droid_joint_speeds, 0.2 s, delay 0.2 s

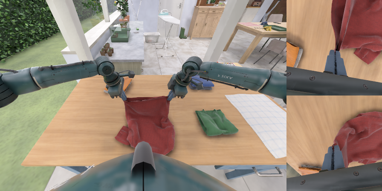R joints 84 42 -91 98 -94 70 -35, 507 -141 971, 14 22 -97, -99 0 -14, 3. L joints 85 37 -92 96 85 -71 -31, 505 103 973, 14 -22 -97, -99 1 -14, 2. Torso joints 446. Base. Head 0 45. Camera 111 0 1377, 71 0 -70, 0 -100 0

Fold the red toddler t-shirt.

[-0.14, -0.27, -0.05, -0.54, -0.07, -0.13, -0.26, 0.98, -0.18, -0.24, -0.01, -0.56, -0.05, 0.15, -0.34, 1.00, 0.001, 0.000, 0.000, 0.00, 0.00, 0.00]
